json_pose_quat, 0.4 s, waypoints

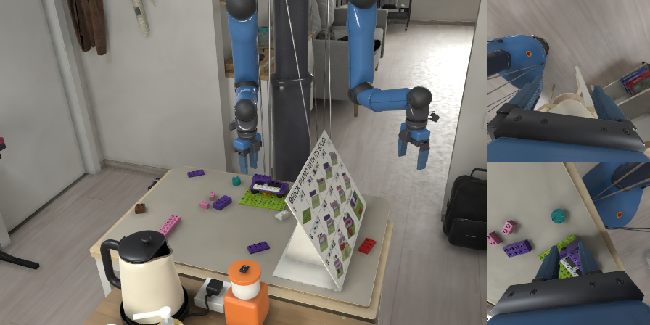R 280 -246 94, -1 -1 -100, -61 79 0, 37. L 406 301 125, 0 0 -100, 98 20 1, 94. Base. Camera 1740 -419 938, -87 9 -49, 14 99 -6
{"right": {"position": [0.280, -0.246, 0.094], "rotation": [0.004, 0.322, -0.947, 0.001], "gripper": 0.037}, "left": {"position": [0.406, 0.301, 0.125], "rotation": [0.001, 0.631, 0.776, 0.003], "gripper": 0.094}, "base": [0.000, 0.000, 0.000]}

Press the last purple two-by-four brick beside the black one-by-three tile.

{"right": {"position": [0.323, -0.296, 0.086], "rotation": [-0.001, -0.003, -1.000, 0.001], "gripper": 0.049}}
